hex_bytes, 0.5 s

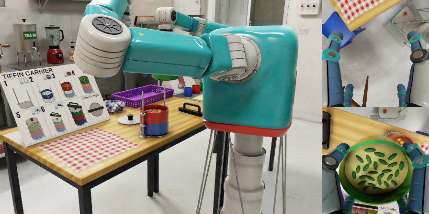R 23 203 1254, 1 100 0, -94 1 -35, 114, tips 0 -62 124, 64 0 124, 0 65 123, -63 0 123. L -111 145 839, 0 100 1, 40 -1 92, 126, tips 0 73 123, 73 0 123, 0 -73 123, -73 0 123. Base. Camera 469, 0 29 96, 100 0 0

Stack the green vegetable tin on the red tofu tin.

A63B418647FA80AAA336E800800800800800800800800800800800800800800800800800800000800800800800800800800800800800800800800800800
